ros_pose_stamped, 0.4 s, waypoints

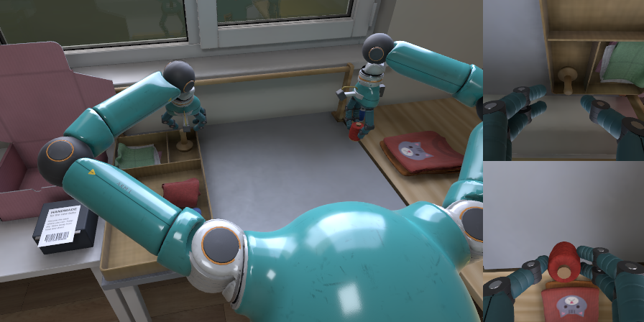R 475 -229 165, -1 -1 -100, 100 -1 -1, 32, tips 0 -25 146, 12 24 146, -12 24 146. L 595 254 165, 48 0 -88, 3 100 2, 42, tips 0 30 145, 12 -29 146, -12 -29 147. Base. Camera -226 253 721, 74 -15 -65, -20 -98 0
right_pose: {position: {x: 0.4752, y: -0.2285, z: 0.1645}, orientation: {x: 0.712, y: 0.702, z: -0.007, w: 0.002}}
right_gripper: {position: 0.0316}
right_thumb: {thumb_x: 0.0000, thumb_y: -0.0249, thumb_z: 0.1458}
right_index: {index_x: 0.0115, index_y: 0.0238, index_z: 0.1464}
right_middle: {middle_x: -0.0115, middle_y: 0.0239, middle_z: 0.1464}
left_pose: {position: {x: 0.5955, y: 0.2536, z: 0.1653}, orientation: {x: 0.018, y: 0.969, z: 0.005, w: 0.247}}
left_gripper: {position: 0.0417}
left_thumb: {thumb_x: 0.0000, thumb_y: 0.0300, thumb_z: 0.1452}
left_index: {index_x: 0.0115, index_y: -0.0290, index_z: 0.1464}
left_middle: {middle_x: -0.0115, middle_y: -0.0287, middle_z: 0.1465}
base: {forward: 0.0000, left: 0.0000, turn_left: 0.000}

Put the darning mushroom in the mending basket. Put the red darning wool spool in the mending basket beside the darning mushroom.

right_pose: {position: {x: 0.4754, y: -0.2285, z: 0.1645}, orientation: {x: 0.712, y: 0.702, z: -0.007, w: 0.002}}
right_gripper: {position: 0.0167}
right_thumb: {thumb_x: 0.0000, thumb_y: -0.0147, thumb_z: 0.1432}
right_index: {index_x: 0.0115, index_y: 0.0159, index_z: 0.1444}
right_middle: {middle_x: -0.0115, middle_y: 0.0151, middle_z: 0.1443}
left_pose: {position: {x: 0.4683, y: 0.1826, z: 0.2202}, orientation: {x: 0.119, y: 0.977, z: 0.022, w: 0.177}}
left_gripper: {position: 0.0419}
left_thumb: {thumb_x: 0.0000, thumb_y: 0.0301, thumb_z: 0.1451}
left_index: {index_x: 0.0115, index_y: -0.0292, index_z: 0.1463}
left_middle: {middle_x: -0.0115, middle_y: -0.0288, middle_z: 0.1465}
base: {forward: 0.0000, left: 0.0002, turn_left: 0.000}
